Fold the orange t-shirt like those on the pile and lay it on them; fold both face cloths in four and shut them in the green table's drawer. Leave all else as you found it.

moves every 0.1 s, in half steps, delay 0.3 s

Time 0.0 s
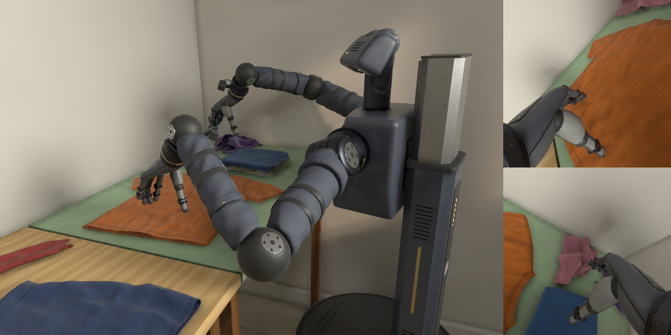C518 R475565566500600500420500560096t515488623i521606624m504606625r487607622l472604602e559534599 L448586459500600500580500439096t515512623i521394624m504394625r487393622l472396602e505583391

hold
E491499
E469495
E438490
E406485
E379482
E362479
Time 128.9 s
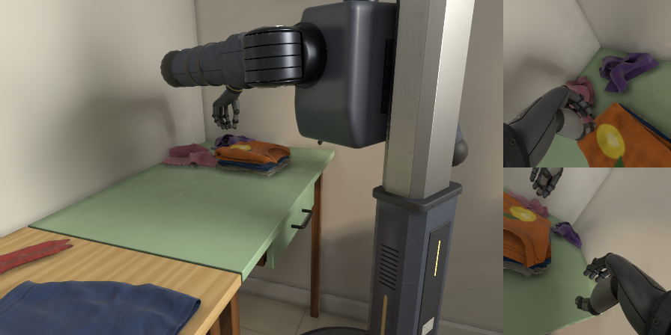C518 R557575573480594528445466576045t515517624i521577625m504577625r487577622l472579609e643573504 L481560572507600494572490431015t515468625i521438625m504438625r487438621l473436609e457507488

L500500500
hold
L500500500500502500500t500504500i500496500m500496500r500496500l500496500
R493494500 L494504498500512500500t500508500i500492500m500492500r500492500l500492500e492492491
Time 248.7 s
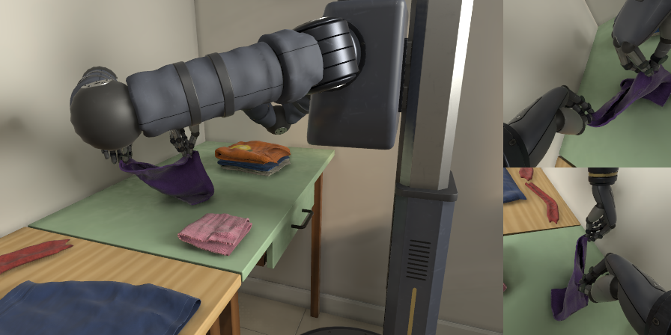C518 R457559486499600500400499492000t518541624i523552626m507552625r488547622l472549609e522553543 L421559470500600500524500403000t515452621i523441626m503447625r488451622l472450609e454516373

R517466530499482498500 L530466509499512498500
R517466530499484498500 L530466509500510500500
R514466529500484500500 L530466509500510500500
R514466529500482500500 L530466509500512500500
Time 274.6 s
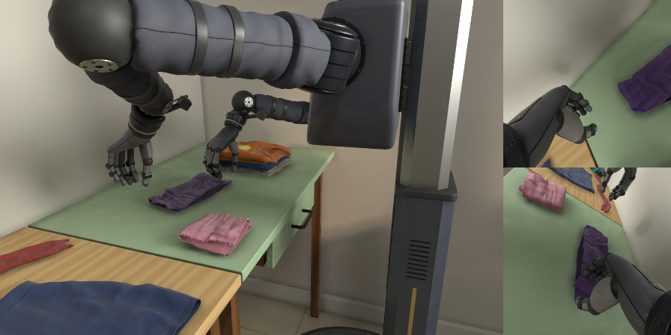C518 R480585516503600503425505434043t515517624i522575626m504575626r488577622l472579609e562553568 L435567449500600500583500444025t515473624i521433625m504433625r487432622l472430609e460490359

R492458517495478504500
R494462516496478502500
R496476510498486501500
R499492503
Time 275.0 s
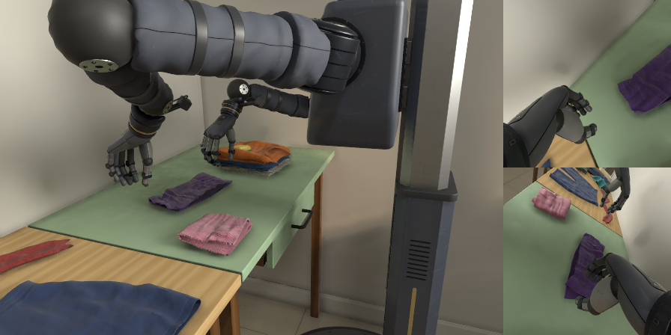C518 R478576519501600501436502423044t515517624i521576625m504576626r488577622l472579609e559549571 L435567449500600500583500444025t515473624i521433625m504433625r487432622l472430609e460490359

hold
hold
R498504496500498500500t500508500i500491500m500491500r500492500l500493500 L515506515t500495500i500505500m500505500r500506500l500505500
R495508493500496500500t500512500i500488500m500487500r500488500l500489500 L530512529499502498500
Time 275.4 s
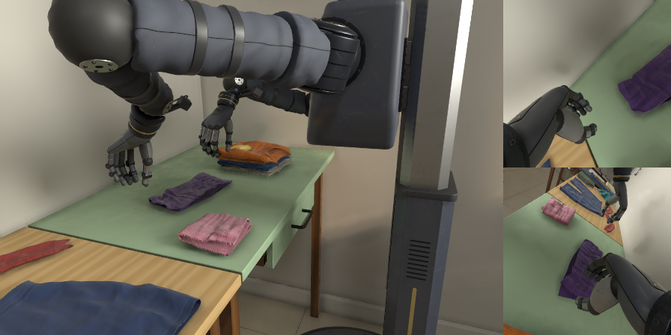C518 R477570521500600500445500417044t515517624i521576625m504576626r488577622l473579609e557546572 L435567449500600500583500444025t515473624i521433625m504433625r487432622l472430609e460490359

R492510492500494500500i500487500m500487500r500488500l500489500 L535514535i500505500m500505500r500506500l500505500
R494510492500494500500t500510500i500488500m500488499r500488500l500489500 L533512536t500496500i500504500m500504500r500504500l500504500
R496510491500494500500t500510500i500494499m500494499r500495500l500494500 L535512535499502498500t500497499i500503499m500501500e480502545
R495510493500494500500t500501500i500498499m500499499r500494500l500494500 L534514533t501485495i500509497m500504498e481498547
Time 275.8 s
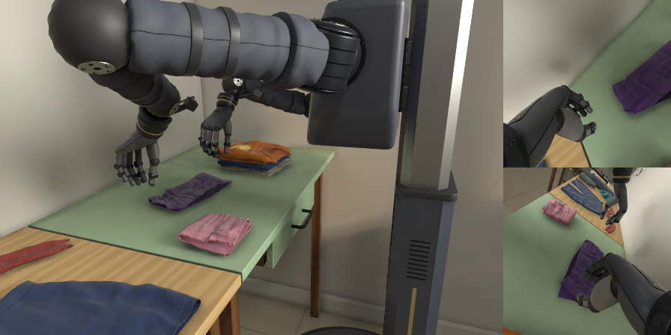C518 R476572520500600500447500415027t515525624i521567626m504567626r488568622l472570610e556547572 L439568453501600500583499444017t515469624i521437625m504437625r487437622l472434609e458490363

R495510493500494500500t501509497i500493498m500496499 L534512533t500497499i500502499m500501499e483506546
R494510492500494500500t500502500i500498500m500498500 L535512535499502498500t501489497i500506499m500504499
R494508492500494500500t501510497i500497499m500498499 L535514535t502484493i499509497m500505498
R494508492500494500500t502522491i499491496m500495498 L534514533t502481492i499510496m500506498
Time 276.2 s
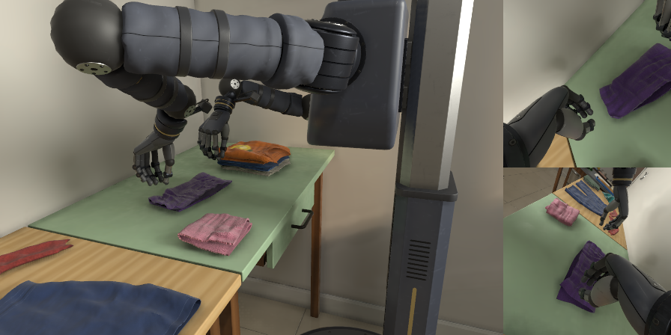C518 R475574518500600500451500413011t515533624i521559625m504560625r488560622l472562610e554548570 L446571461502600499582498443003t516460622i521444624m504441624r487440622l472438609e454491372

R494510492500494500500t500501500i500501500m500500501 L534512533500502500500t499510504i500495502m500497502
R494510492500494500500t501507498i500495499m500497500 L532514534497502499500
R495514493t500491504i501502502m500503502 L528518536e490508559
R496520495 L526522537499500498500
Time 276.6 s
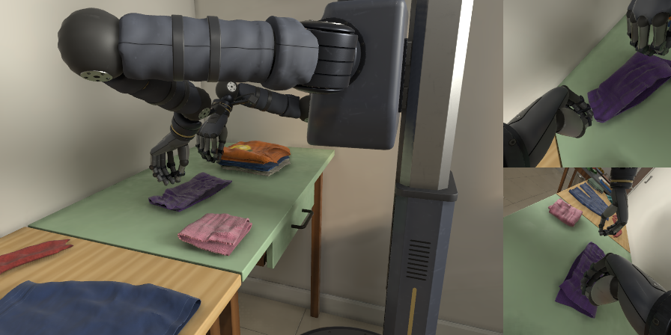C518 R474576516500600500455500411000t515545620i520554624m504555623r488558622l472560610e552549569 L454574469502600499581497442000t515453620i520445624m504446623r487440622l472438609e450494382

R498522496 L526524537
R498522494i500501500m500501500 L525526537499500498500
R495522493 L525526537499500498500
R496524495 L525526537499500498500
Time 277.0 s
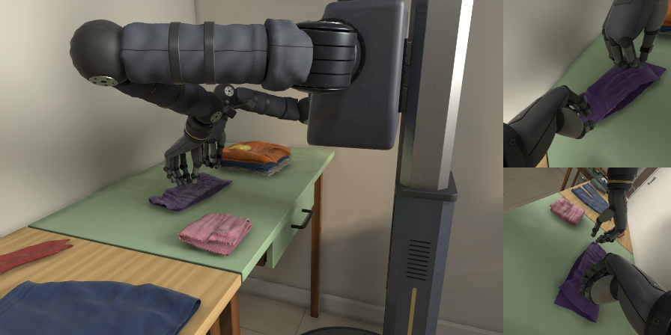C518 R473580515501600500457500410004t515538624i521556626m504557625r488558622l472560610e551550567 L460578477503600497581496442010t515465625i521441626m504440625r487440622l472438609e448496394

R496524495 L525524537499500498500e503518553
R498520494 L524522536499500498500
R498512496 L516514522
hold
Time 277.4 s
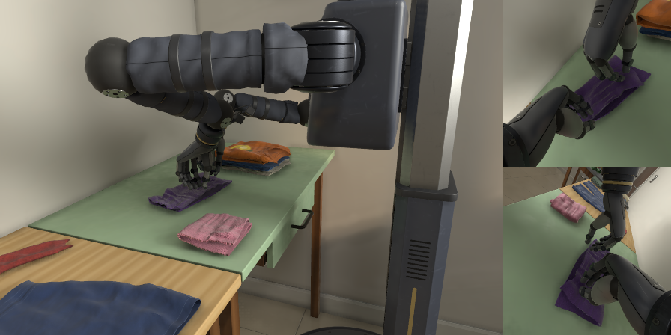C518 R472585514501600500457500410006t515537624i521557625m504557625r488558622l472560610e551552566 L465584485505600497581494442010t515465625i521441626m504440625r487440622l472438609e447502405

L499500498500500500500
hold
hold
hold
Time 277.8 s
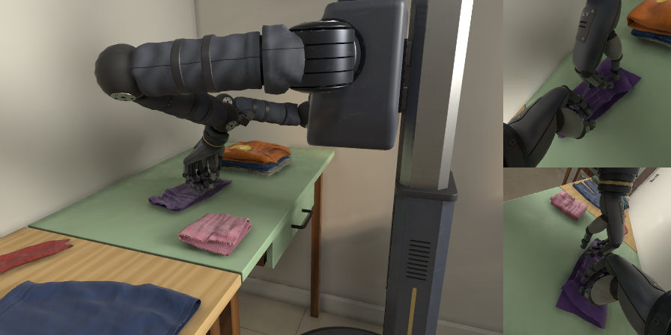C518 R471587513500600500457500410006t515537624i521557625m504557625r488558622l472560610e551553565 L468587489505600496581493442010t515465625i521441626m504440625r487440622l472438609e448505412

R501498502
hold
R500498500
hold
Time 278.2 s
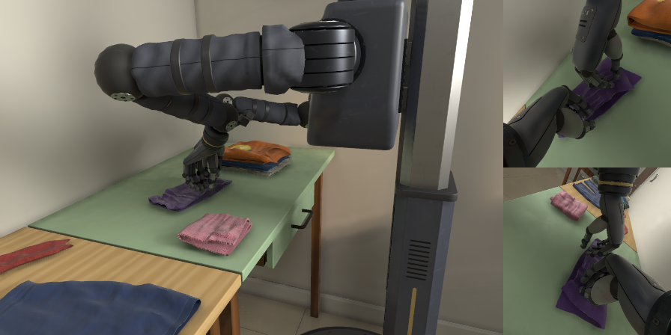C518 R471587513500600500457500410006t515537624i521557625m504557625r488558622l472560610e551553565 L468587489506600496581493442010t515465625i521441626m504440625r487440622l472438609e448505411

hold
R500504500 L503506501500496500500
R500510500 L504514500500492500500
R500514500 L504518500500492500500
R500514500 L504518500500492500500
R502512499 L502514499
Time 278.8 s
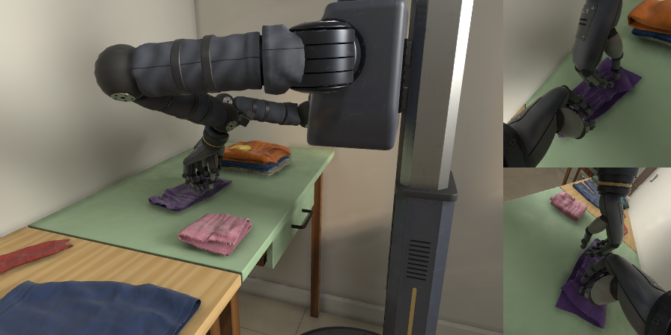C518 R471587513500600500457500410006t515537624i521557625m504557625r488558622l472560610e551553565 L468587489506600496582493443010t515465625i521441626m504440625r487440622l472438609e448505412

R502508499 L500510500500498500500
R500508500 L500508500
R500508500 L500508500
R500508500 L500508500
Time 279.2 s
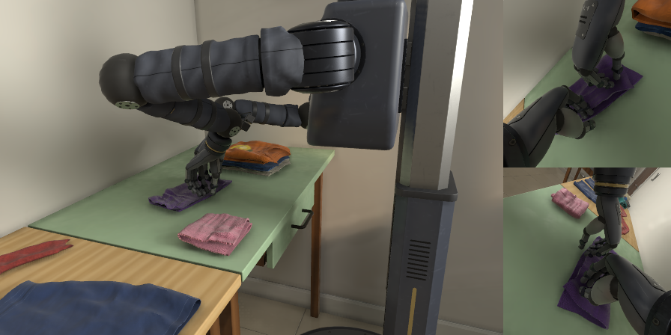C518 R472590513500600500457500410006t515537624i521557625m504557625r488558622l472560610e551554565 L469591489506600496585493447010t515465625i521441626m504440625r487440622l472438609e448509413

R500506500 L500508500
R500504500
Li500499500
L502504499
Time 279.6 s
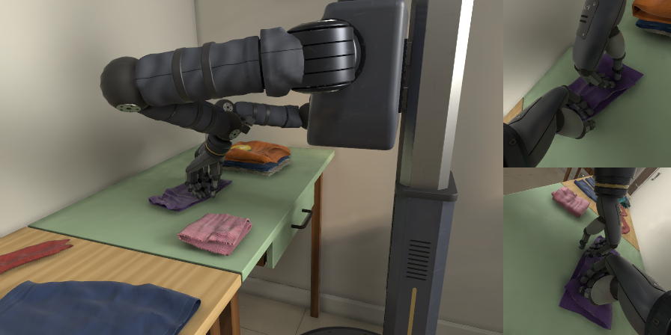C518 R472592513500600500457500410006t515537624i521557625m504557625r488558622l472560610e552555564 L469592489506600496585493447010t515465625i521441626m504441625r487440622l472438609e449510414

hold
R500502500
R502502504
R505502507i500501500
R506502508
R505502511
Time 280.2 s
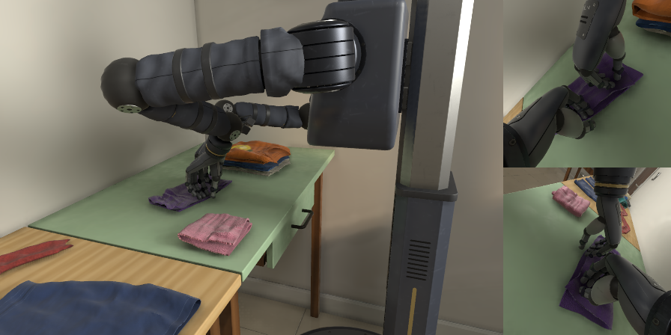C518 R472592513500600500457500410006t515536624i521557625m504557625r488558622l472560610e552555564 L469593489506600497585494447010t515466625i521441625m504441625r487441622l472438609e449510414

R505502511i499500500 Li501498500
R505502511t499499500i499499500
R505502511t499498500
R505502511i500498499 Li500499500
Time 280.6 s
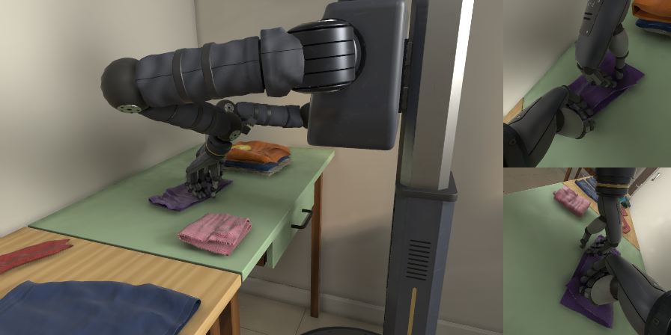C518 R473592515500600499457500410006t515537624i521559626m504558625r488558622l472560610e553555565 L469593489506600497585494447010t515466625i521441625m504441625r487441622l472438609e449510414

R505502511i500497499
R505502513i500496499
R507502512
R507502510m501499500 Li500499501
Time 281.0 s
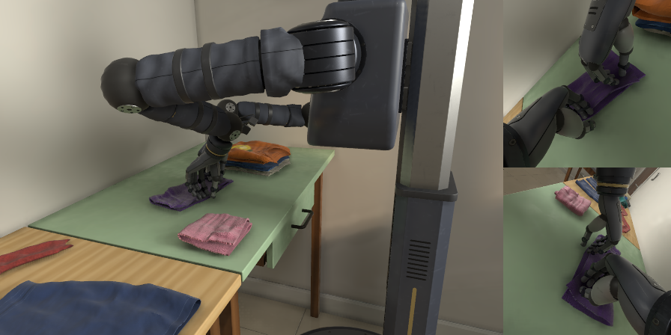C518 R474592517500600499457500410007t515537624i520560626m504558625r488558622l472560610e555554566 L469593489506600497585494447010t515466625i522440625m504441625r487441622l472438609e449510414

Rt501497501i501498499
Lm499499501
Rm500498500
hold
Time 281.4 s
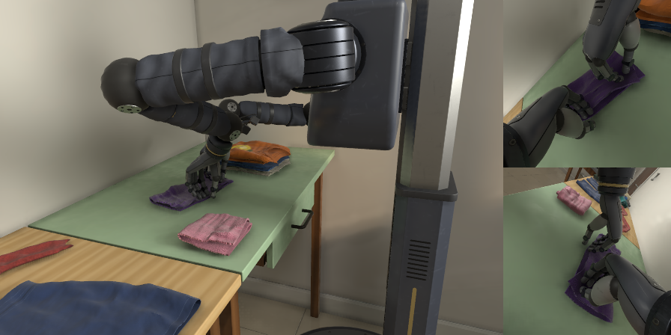C518 R475592519500600499457499410006t514537624i520558626m504558625r488558622l472560610e556554567 L469593489506600497585493447010t515466625i521440625m504441625r487441622l472438609e449510414

R501500502t500493501i500504501m499503500r500505500l500504500 L499502498i499500500
R501492502t500482500i500514500m499514499r500509500l501509500 L498492496
R501482502t501474499i500523499m499521498r500514500l500514500 L500480496m500499500e498482494
R497474499t501477498i499520499m500520498l500511500 L501474497e497474499
R499472498t500493499i499509500m500508500r500511500l500510499 L501472497i501500500
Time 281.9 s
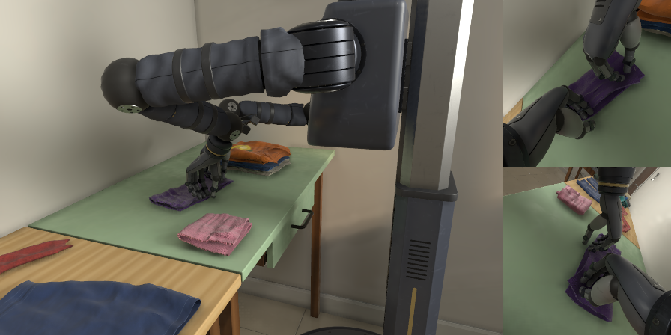C518 R475592519500600499457500410007t515536624i521557625m504558626r488558622l472561610e557553567 L469593489506600497585493447010t515466625i521440626m504441625r487441622l472438609e449510414

R500474500t499503501i500500501m500500501 L503472497m501500500
R498476501t499506501 L498472494
R496480495 L491476473500508500500m500501500
R492480492t500502500 L483480449500514500500
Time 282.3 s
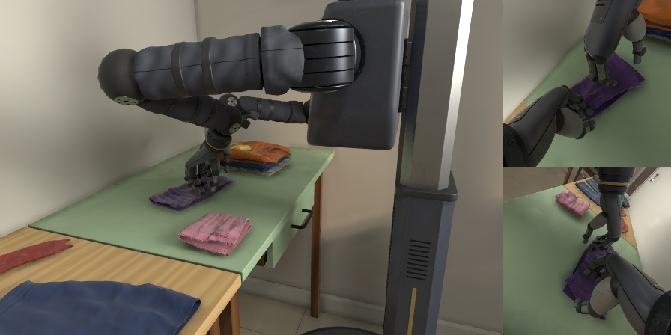C518 R475587519500600500457500410053t516511623i521579624m504579624r488573622l473575610e556552568 L469588488506600496585493447011t515466625i520440626m503440626r487441622l472438609e448506413

R489482489e491498499 L479482435499516498500e497470416
R489484489 L478480433499516498500e503466416
R490484491 L479480435499516498500
R491482493 L480482437500518500500
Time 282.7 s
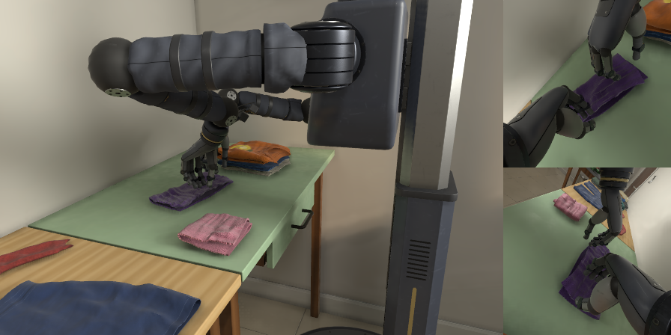C518 R474582519500600500457500410045t515517624i521577625m504576625r488577622l473579609e554551568 L467582482505600496582493443010t515466625i521440626m504441626r487441622l472438609e447502405

R492484491 L480482437500518500500
R489482489 L478480438499516498500
R490482491 L477482436497516499500
R491482493 L480482437498516501500e540492409
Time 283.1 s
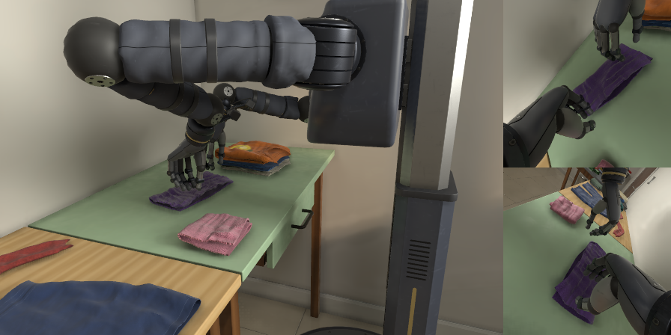C518 R472579517500600500457500410045t515517624i521577625m504576625r488577622l473579609e551549568 L463578468506600495574493433010t515466625i521440626m504441625r487441622l472438609e449496385

R492484492 L480480437500516500500e550508407
R492484491 L479482441499516498500e551516411
R495490493 L487488464
R497496499 L495498487500504500500
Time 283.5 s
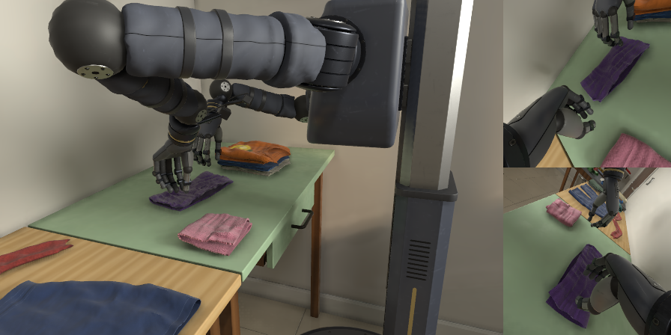C518 R470575515500600500457500410045t515517624i521577625m504576625r488577622l473579609e547549567 L458574454505600494565492424010t515466625i521440626m504441625r487441622l472438609e456492365

hold
hold
R489512483500504500500t500499500i500501500m500501500r500501500l500501500
R479522466500506500500 L502500499
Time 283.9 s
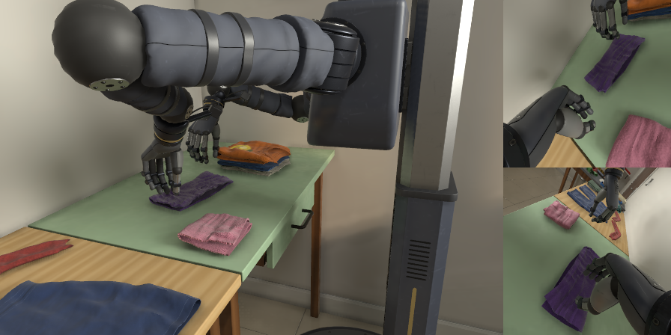C518 R468573513500600500457500410045t515517624i521577625m504576625r488577622l473579609e545548566 L455571445505600494559492419010t515466625i521440626m504441625r487441622l472438609e464494353

R475526461500508500500
R473526462501508502500
R475526461501508502500
R478526464500508500500
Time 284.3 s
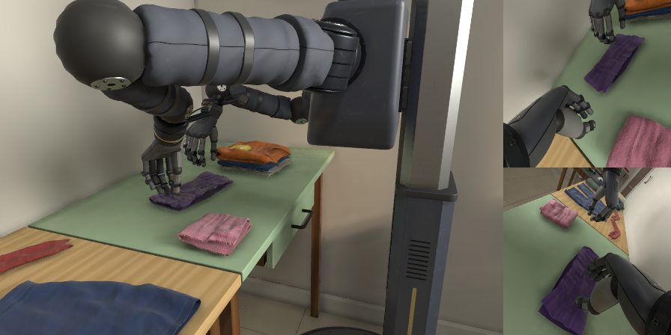C518 R466575510501600500455500411046t515517624i521577625m504577625r488578622l473579609e543550564 L455572446505600493559492419010t515466625i521440626m504441625r487441622l472438609e464494353

R486524478
R494524492
R499524498
R501524497
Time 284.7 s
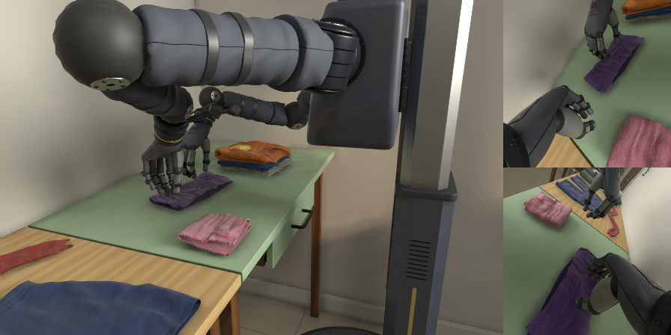C518 R460581502500600500449500414046t515516624i521577625m504577625r488578622l473579609e538553558 L455572446505600493559492419010t515466625i521440626m504441625r487441622l472438609e464494353

R498522496
R498522496
R499518498
R500512500
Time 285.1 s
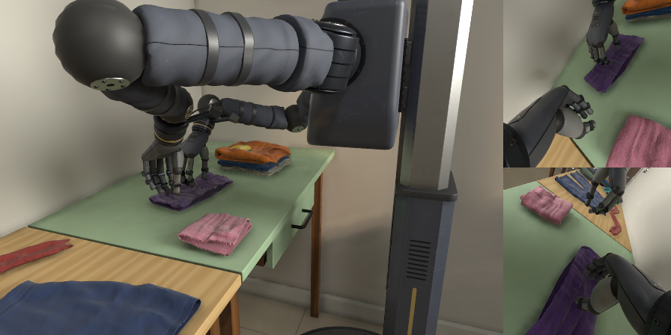C518 R460586501500600500449500414046t515516624i521577625m504577625r488578622l473579609e538555557 L455572446505600493559492419010t515466625i521440626m504441625r487441622l472438609e464494353

R501510502
R501510502
R500510500
R500510500
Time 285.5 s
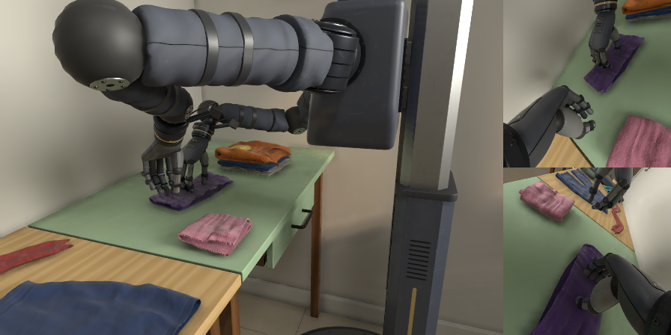C518 R459590500500600500449500414046t515516624i521577625m504577625r488578622l473579609e539556556 L455572446505600493559492419010t515466625i521440626m504441625r487441622l472438609e464494353

hold
hold
Rt500504500i500496500m500496500r500496500l500495500
R500504500500502500500t500505500i500495500r500495500l500494500
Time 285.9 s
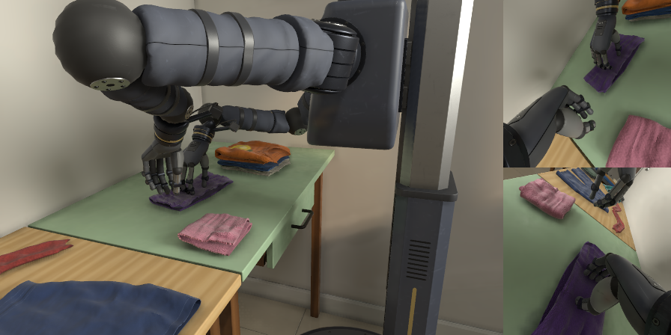C518 R459592500500600500449500414046t515516624i521577625m504577625r488578622l473579609e539557555 L455572446505600493559492419010t515466625i521440626m504441625r487441622l472438609e464494353

Rt500505500m500496500r500495500l500494500
R501504502500500500500t500505500i500495500m500496500r500495500l500494500
Ri500495500m500496500r500495500l500495500
Rt500505500i500495500m500496500r500495500l500495500
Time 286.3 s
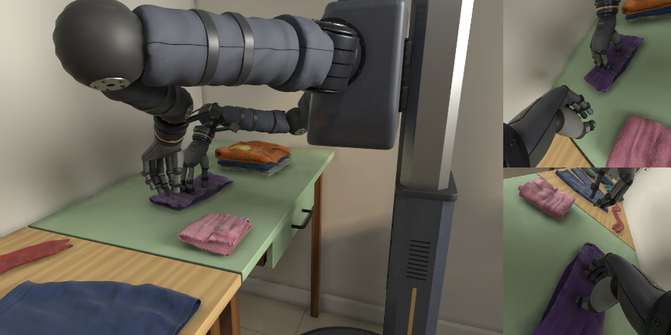C518 R459592500500600500448500415041t515519624i521574625m504574625r488574622l473575609e540557555 L455572446505600493559492419010t515466625i521440626m504441625r487441622l472438609e464494353

Rt500505500i500495500m500496501r500495500l500495500
Rt500505500i500495500m500496501r500495500l500496500
Rt500506500i500494500m500496500r500495500l500496500
Rt500506500i500494500m500494500r500495500l500496500
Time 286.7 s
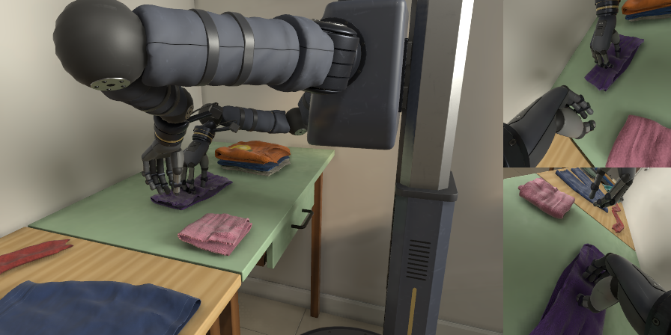C518 R459592500500600500448500414032t515522625i521569625m504570625r488568622l473568609e540557555 L455572446505600493559492419010t515466625i521440626m504441625r487441622l472438609e464494353

Rt500506500i500494500m500494500r500495500l500496500
Rt500506500i500494500r500495500l500496500
Rt500507500i500494500m500494500r500495500l500496500
Rt500507500i500493500m500494500r500494500l500496500
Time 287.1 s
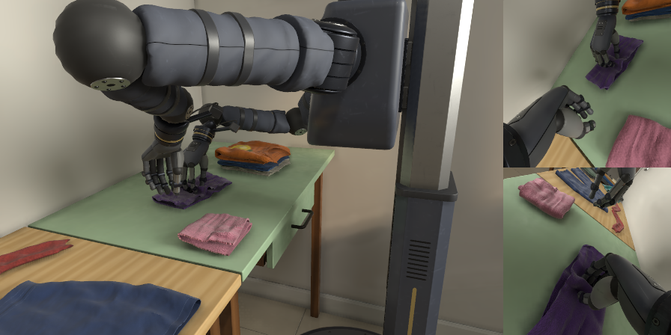C518 R459592500500600500448500414021t515528625i521563626m504564625r488562622l473563609e540557555 L455572446505600493559492419010t515466625i521440626m504441625r487441622l472438609e464494353

Rt501508499i500493499m500494500r500494500l500496500
Rt501505499i500491499m500494500r500494500l500496500
Ri499496499m500494500r500494500l500496500
Rm500493499r500494500l500496500
